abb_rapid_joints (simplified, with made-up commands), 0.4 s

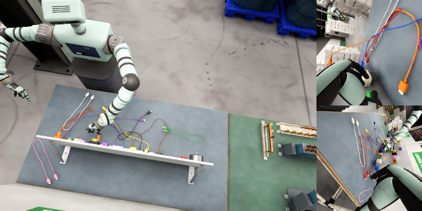R joints -1 79 10 116 118 -62 -57, 436 -369 172, 49 -8 -87, 17 99 0, 60, tips 13 -10 103, 13 88 104, 5 37 62. L joints 105 53 -125 91 10 11 44, 581 138 101, 49 -1 -87, 2 100 0, 20, tips 14 -17 91, 14 -62 91, 5 -37 62. Torso joints 235. Base. Camera 764 527 1290, -36 0 -93, -15 99 6
T_ROB_R: MoveAbsJ [-1.4,78.7,9.7,116.0,118.0,-62.4,-56.6], v10, fine, tool0;
T_ROB_R: g_MoveTo 60.2;
T_ROB_R: Set_thumb [12.6,-10.5,103.2];
T_ROB_R: Set_index [12.9,87.7,104.3];
T_ROB_R: Set_middle [5.2,36.9,62.3];
T_ROB_L: MoveAbsJ [105.4,53.5,-125.3,91.4,9.5,10.8,43.6], v10, fine, tool0;
T_ROB_L: g_MoveTo 19.6;
T_ROB_L: Set_thumb [14.0,-17.1,90.7];
T_ROB_L: Set_index [14.1,-61.6,91.5];
T_ROB_L: Set_middle [5.5,-36.9,61.9];
Set_torso [235.3];
Set_base [0.0,0.0,0.0];

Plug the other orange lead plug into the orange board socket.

T_ROB_R: MoveAbsJ [-1.4,78.9,9.6,116.1,117.7,-62.2,-56.3], v10, fine, tool0;
T_ROB_R: g_MoveTo 59.9;
T_ROB_R: Set_thumb [12.2,-10.0,103.2];
T_ROB_R: Set_index [13.0,89.3,103.7];
T_ROB_R: Set_middle [5.5,36.6,62.2];
T_ROB_L: MoveAbsJ [93.1,50.8,-118.4,84.0,7.6,10.4,38.3], v200, fine, tool0;
T_ROB_L: g_MoveTo 19.8;
T_ROB_L: Set_thumb [14.0,-16.9,90.7];
T_ROB_L: Set_index [14.2,-61.7,91.4];
T_ROB_L: Set_middle [5.5,-36.9,62.0];
